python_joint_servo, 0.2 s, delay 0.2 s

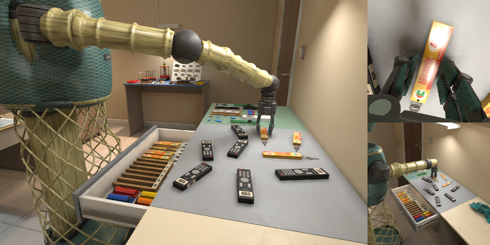R joints 83 0 65 41 -75 -69 -40, 951 78 828, -1 0 -100, 99 -17 -1, 43. Torso joints 759. Base. Camera 677 -1004 1214, -12 94 -31, 99 12 -1
arm.servo_j([1.448, -0.006, 1.134, 0.714, -1.306, -1.196, -0.704])
arm.gripper.move(0.043)
torso.move(0.759)
base.move(0.000, 0.000, 0.000)

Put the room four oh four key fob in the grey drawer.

arm.servo_j([1.442, -0.009, 1.130, 0.710, -1.307, -1.188, -0.704])
